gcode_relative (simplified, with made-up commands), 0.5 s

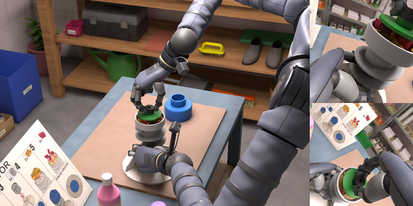R 492 9 224, 0 -1 -100, 90 44 -1, 20, tips 15 29 124, 24 64 126, 6 64 125, -10 41 57, -22 41 52. L 490 15 73, 18 -83 -53, -98 -21 0, 59, tips 16 -11 124, 24 -85 125, 7 -85 125, -10 -43 56, -22 -42 51. Base. Camera 18 1151 1040, 31 -78 -54, -94 -35 -4

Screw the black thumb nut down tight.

T1 G91 G1 X0.2 Y0.0 Z0.0 A0.5 B-0.2 C-37.2 S4.7
T1 M100 (thumb) -0.9 0.0 0.0
T1 M100 (ring) -0.6 2.5 -1.2
T1 M100 (little) -0.2 0.8 -1.3
T2 G91 G1 X0.0 Y0.0 Z0.0 A0.0 B0.0 C0.0 S43.9
